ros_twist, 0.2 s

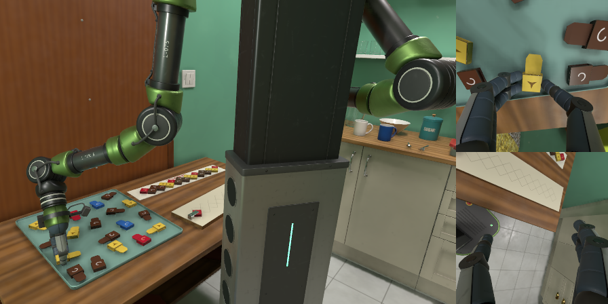R 202 -178 244, 56 0 -83, 72 -49 48, 126, tips 0 -75 146, 12 74 147, -12 74 147. L 117 527 21, 0 0 -100, -95 -30 0, 30, tips 0 23 146, 12 -23 147, -12 -23 147. Base. Camera -675 320 570, 90 -30 -31, -30 -95 5

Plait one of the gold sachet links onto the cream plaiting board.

right_twist: {linear: {x: 0.000, y: 0.000, z: 0.000}, angular: {x: 0.00, y: 0.00, z: 0.00}}
right_gripper: {position: 0.126}
right_thumb: {thumb_x: 0.000, thumb_y: 0.000, thumb_z: 0.000}
right_index: {index_x: 0.000, index_y: 0.000, index_z: 0.000}
right_middle: {middle_x: 0.000, middle_y: 0.000, middle_z: 0.000}
left_twist: {linear: {x: -0.002, y: -0.003, z: 0.020}, angular: {x: 0.00, y: 0.00, z: 0.00}}
left_gripper: {position: 0.014}
left_thumb: {thumb_x: 0.000, thumb_y: -0.018, thumb_z: -0.005}
left_index: {index_x: 0.000, index_y: 0.013, index_z: 0.001}
left_middle: {middle_x: 0.000, middle_y: 0.013, middle_z: 0.001}
cmd_vel: {linear: {x: 0.000, y: 0.000}, angular: {z: 0.00}}
